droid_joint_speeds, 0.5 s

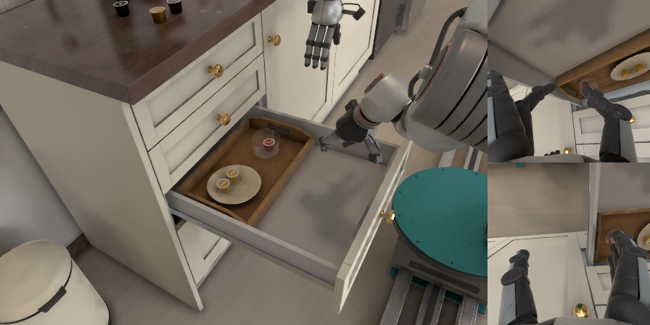R joints 45 6 -77 94 45 -98 -10, 482 38 261, 0 0 -100, 0 100 0, 126, tips 0 -75 145, 23 74 147, 0 74 147, -23 74 147. L joints 9 62 -82 114 -18 -39 -30, 345 278 148, 46 -22 -86, 62 78 13, 42, tips 0 30 145, 23 -100 131, 0 -30 147, -23 -103 129. Torso joints 689. Camera 114 961 758, 45 -58 -68, -84 -54 -10

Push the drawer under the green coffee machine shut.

[0.00, 0.00, 0.00, 0.00, 0.00, 0.00, 0.00, 0.00, 0.000, 0.000, 0.000, 0.000, 0.000, 0.000, 0.000, 0.000, 0.000, 0.000, 0.000, 0.000, -0.70, 0.08, 0.10, -0.02, -1.10, -0.32, 0.88, 0.67, 0.000, 0.000, 0.000, 0.000, 0.000, 0.000, 0.000, 0.000, 0.000, 0.000, 0.000, 0.000, 0.001]
